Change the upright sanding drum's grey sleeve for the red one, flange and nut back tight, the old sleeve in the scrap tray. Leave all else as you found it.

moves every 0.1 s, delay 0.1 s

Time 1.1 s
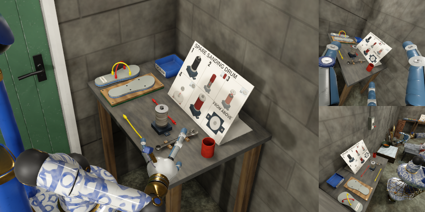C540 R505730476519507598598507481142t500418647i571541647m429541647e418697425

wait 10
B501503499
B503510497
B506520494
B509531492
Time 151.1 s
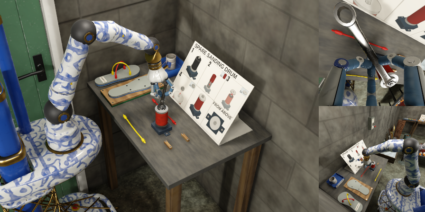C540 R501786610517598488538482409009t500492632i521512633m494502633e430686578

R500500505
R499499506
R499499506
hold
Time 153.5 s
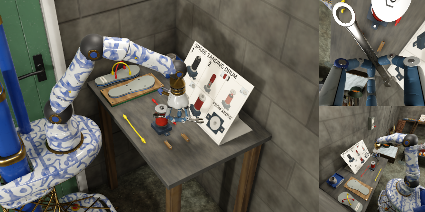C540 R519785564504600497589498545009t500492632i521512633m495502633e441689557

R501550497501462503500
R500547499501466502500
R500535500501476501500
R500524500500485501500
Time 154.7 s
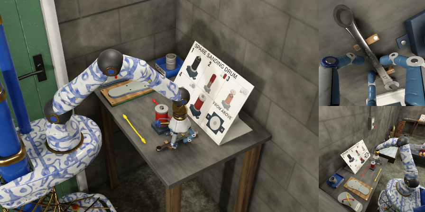C540 R520812563500600500547500588039t500472633i525514632m477513632e456700549

Ri501500500
hold
R500493500t500502500i498499501m502499500
R500482500t500501499i495498499m505497498
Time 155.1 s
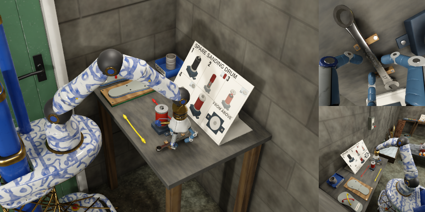C540 R520812563500600500547500588044t500470633i526515632m474515633e456700549

R498469500500500497500t500501500i496498500m504498499
R495459500501500492500t500497504i502501503m498501503
R491450500501500485500t500493507i508504507m492505507
R487444499502500476500t500492505i510505507m490505507
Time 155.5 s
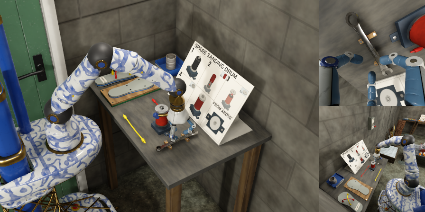C540 R519798563508600500546496588042t500469635i525514634m476514634e448694550

R484443499502500471500t500494503i507504504m493504504
R484446499502500472500t500496502
R488456499501500477500t500499500
R491468499501500483500t500499500
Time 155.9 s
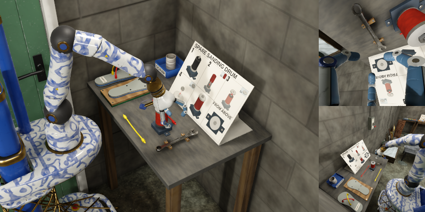C540 R514775562546589503541476588060t500462640i533519639m468519639e418679554

R495481499501500489500t500501499
R499492500500500495500
Rt500500501
R500500500t500499500
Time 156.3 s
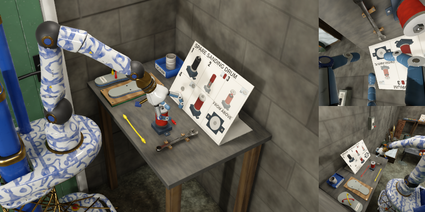C540 R512768562558582503537471588059t500463639i533519639m467519639e405677558

hold
hold
hold
hold
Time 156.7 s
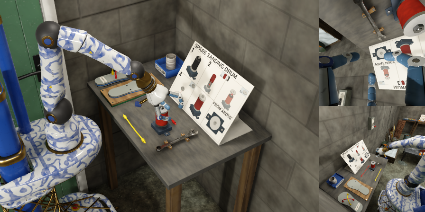C540 R512768562557582503537471588060t500462639i533519639m467519639e405677558

hold
hold
hold
hold
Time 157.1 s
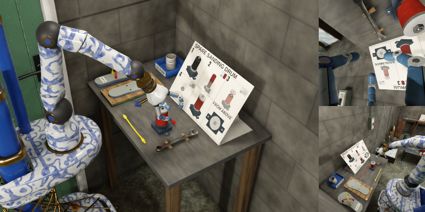C540 R512768562557582503537471588060t500462639i533519639m467519639e405677558

hold
hold
hold
hold
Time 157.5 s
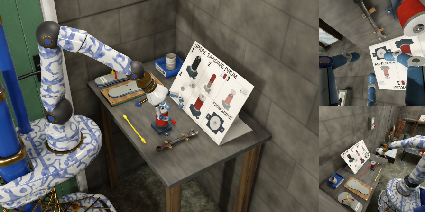C540 R512768562557582503537471588060t500462639i533519639m467519639e405677558

done
